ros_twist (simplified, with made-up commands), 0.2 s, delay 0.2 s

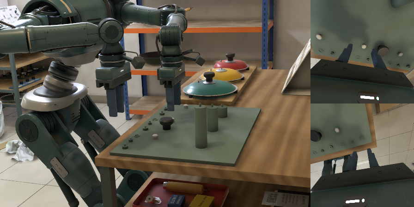R 351 -394 112, 0 -1 -100, -3 -100 1, 30. L 431 -160 65, 0 0 -100, 2 -100 0, 57. Base. Camera 880 -1449 461, -35 89 -28, 93 35 -6

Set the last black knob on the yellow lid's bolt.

right_twist: {linear: {x: 0.000, y: 0.000, z: 0.000}, angular: {x: 0.00, y: 0.00, z: 0.00}}
right_gripper: {position: 0.030}
left_twist: {linear: {x: 0.000, y: 0.000, z: 0.000}, angular: {x: 0.00, y: 0.00, z: 0.00}}
left_gripper: {position: 0.057}
cmd_vel: {linear: {x: 0.004, y: -0.135}, angular: {z: -0.01}}
